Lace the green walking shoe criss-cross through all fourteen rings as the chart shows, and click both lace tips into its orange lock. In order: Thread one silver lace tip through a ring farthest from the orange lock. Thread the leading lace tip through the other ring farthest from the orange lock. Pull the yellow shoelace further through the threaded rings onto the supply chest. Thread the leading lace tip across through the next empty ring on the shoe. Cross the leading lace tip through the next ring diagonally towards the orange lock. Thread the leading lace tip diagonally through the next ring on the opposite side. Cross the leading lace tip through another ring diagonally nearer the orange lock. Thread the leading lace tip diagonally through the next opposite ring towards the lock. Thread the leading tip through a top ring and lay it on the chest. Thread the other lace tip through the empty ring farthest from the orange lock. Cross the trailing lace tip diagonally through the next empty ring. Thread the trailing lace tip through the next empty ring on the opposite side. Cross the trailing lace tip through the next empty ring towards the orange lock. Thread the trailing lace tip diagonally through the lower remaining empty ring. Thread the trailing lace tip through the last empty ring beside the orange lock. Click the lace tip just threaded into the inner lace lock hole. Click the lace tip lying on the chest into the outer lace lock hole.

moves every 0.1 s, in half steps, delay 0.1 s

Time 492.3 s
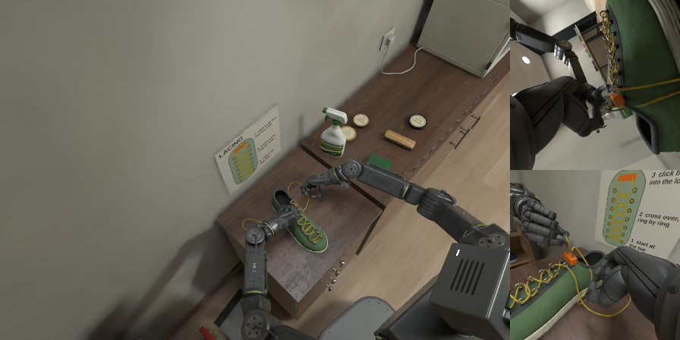C560 R520797388460577451411479540005t514527591i515552592m505537562r491534555l482533550e620765360 L502787375517529594401506516000t515468590i517457592m505464556r492465551l482466546e479753267

L501508497
L501508497
L501506497
hold
hold
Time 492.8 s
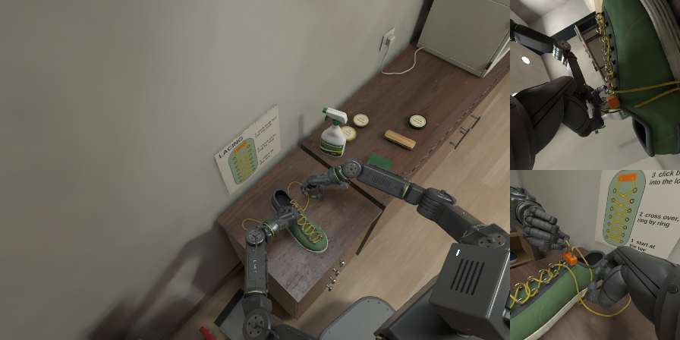C560 R520797388460577451411479540005t514527591i515552592m505537562r491534555l482533550e620765360 L502789375517529594401506516000t515469590i517457592m505464556r492465551l482466546e479754268

hold
L501504497
L501506497
hold
hold
hold
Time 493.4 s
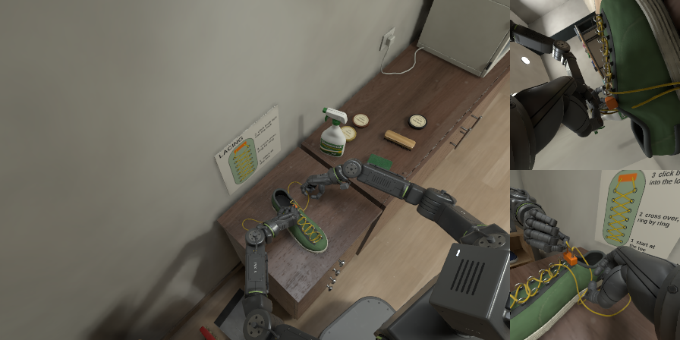C560 R520797388460577451411479540005t514527591i515552592m505537562r491534555l482533550e620765360 L502789375517529594401506516000t514468590i516457592m505464556r492465551l482466546e480754268

hold
Lt501496499i500504498m500500501
Lt502493497i501507496
Lt503489494i502510493m500499499r500499498l500500499
Lm500500498l500499498
hold
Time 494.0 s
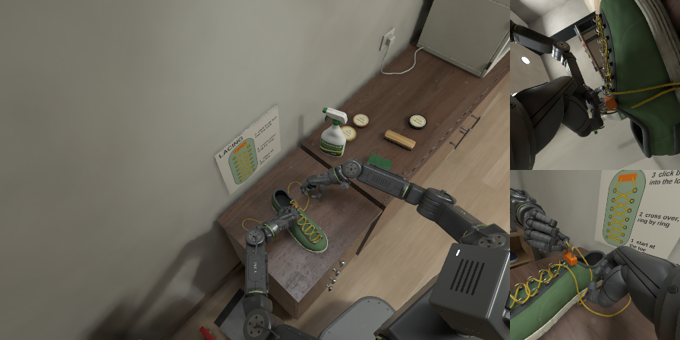C560 R520797388460577451411479540005t514527591i515552592m505537562r491534555l482533550e620765360 L502790375517529594401506516000t514468590i516457592m505463556r492465549l482466545e480754268

L502500499m500500498r500499498
Ll500500499
L502502499
Lt503487492i503512491m500499499
Lt503485491i503514490m500499499
L503504497t504483489i504516488
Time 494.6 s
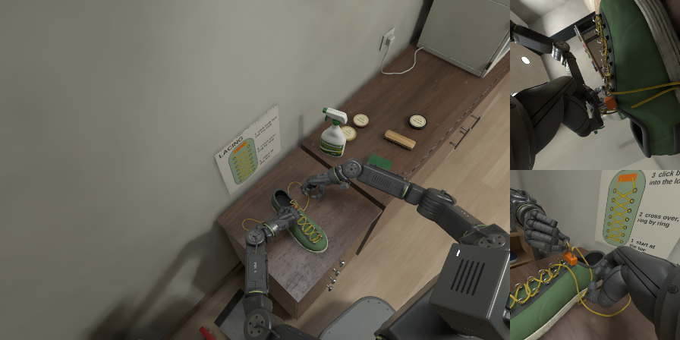C560 R520797388460577451411479540005t514527591i515552592m505537562r491534555l482533550e620765360 L502790375517529594401506516000t514468590i516457592m505463554r492464548l481465543e480755268

Lt504481488i504517486r499500499
L501508497t505479486i505519484
L502510499t505478485i505519483
L502512499
L502512499i505520482
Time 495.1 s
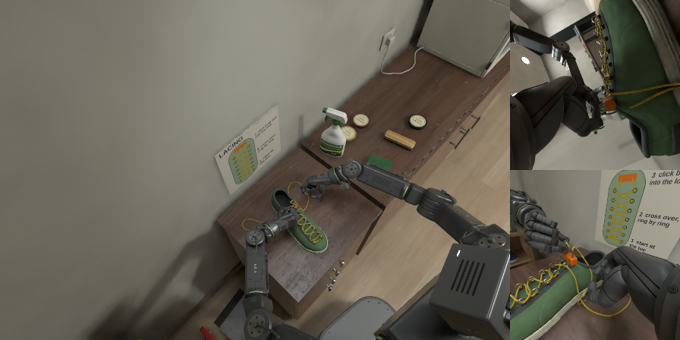C560 R520797387460577451411479540005t514527591i515552592m505537562r491534555l482533550e620765360 L502790375517529594401506516000t514468591i516457592m505462553r491464547l481465543e480755268

L502514499
L504512499
L504510499
hold
hold
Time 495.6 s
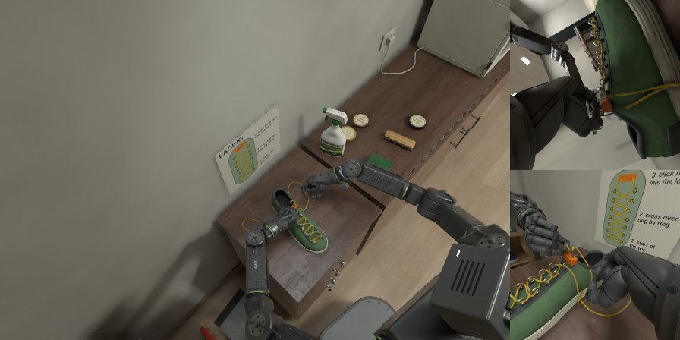C560 R520797387460577451411479540005t514527591i515552592m505537562r491534555l482533550e620765360 L502792375517529594401506516000t514468591i516457592m505462553r491464547l481465543e481755268

hold
L504506499t505482488i504517486m500500499
L504502499t504487492i503513490
L504500499t504490494i502510492
L502498499t503493496i502507495
Lt501497499i501503499
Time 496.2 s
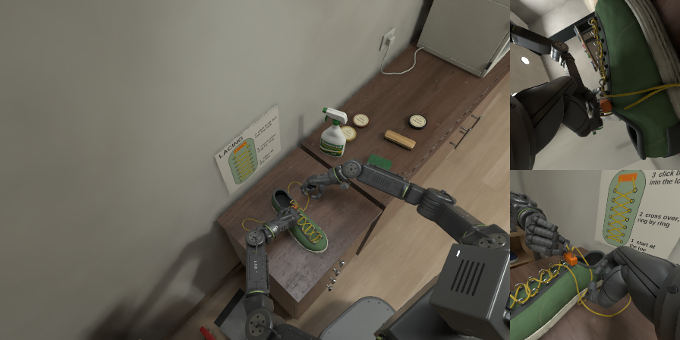C560 R520797388460577451411479540005t514527591i515552592m505537562r491534555l482533550e620766360 L502792375517529594401506516000t513468590i516457592m505462552r491464547l481465543e481755268

Lt499500500i500499500
Lt500501500
Lt500502500i500497500
Lt500503500i499497501
Lt500506500i499493500m500500502r500501501l500500501
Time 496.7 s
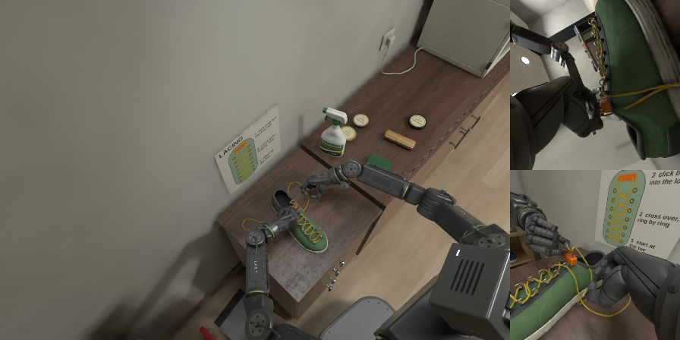C560 R520797388460577451411479540005t514527591i515552592m505537562r491534555l482533550e620765360 L502792375517529594401506516000t513470591i516454592m505462552r491464547l481465543e481755268

Lt501505500i499493500m500501505l500500502
Lt501502500m500502506r500502505l500501503
Li500498500m500501506r500501504l501502505
L501496497m500500505l501501503
L502486495r500500502l501500502
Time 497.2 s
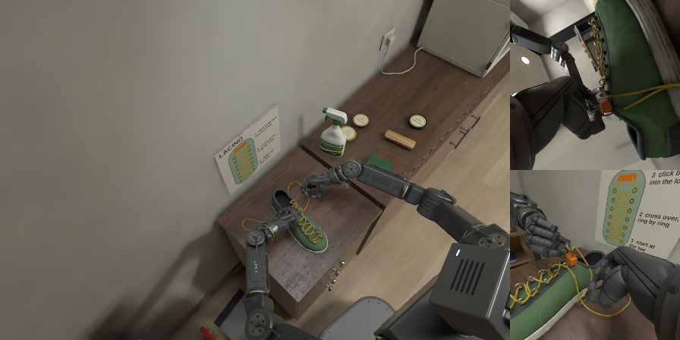C560 R520797388460577451411479540005t514527591i515552592m505537562r491534555l482533550e620765360 L502792375517529594401506516005t514473591i515448592m505464560r491466552l482467548e481755268

L501474491m500500503l501500501
L500466485r500500502
L498462477t501500500m500500501l500500501
L498464473r500500502l500500501
L497470471l500500501
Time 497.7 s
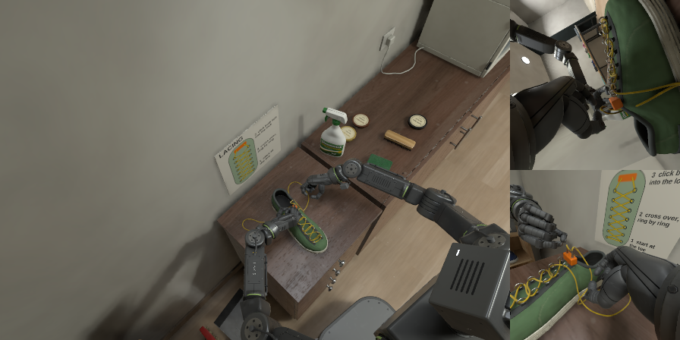C560 R520797388460577451411479540005t514527591i515552592m505537562r491534555l482533550e620765360 L501786372517529594401506516005t515473591i515448592m505464562r491466554l482467549e477753264

L500480478
L499488487r500500501
hold
hold
hold
R506480504t500497500i499503500 L499484486t500503500i500497499
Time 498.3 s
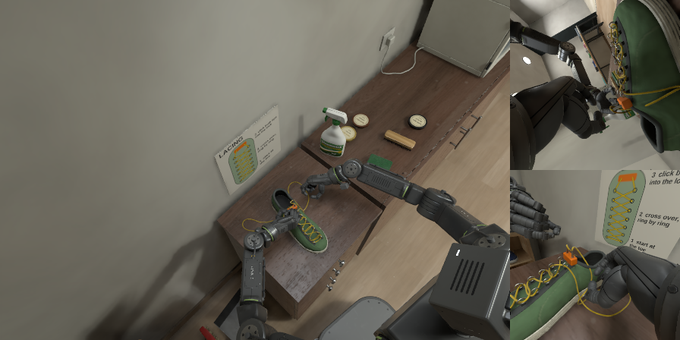C560 R520797388460577451411479540005t514527591i515552592m505537562r491534555l482533550e620765360 L501784370517529594401506516005t515473591i515448592m505464562r491466555l482467550e476752261

R514460509t500491501i499508500 L495468472499500498500t499508501i499492499
R530430516500504500500t499487501i498513500 L487450451497494493500t498513500i498487499
R550410519501508497500t499489501 L480444437492488484500e469466431
R579404514501514497500t499493500 L473452436488482475500
R602408507503520497500t500497499 L469466443484478470500
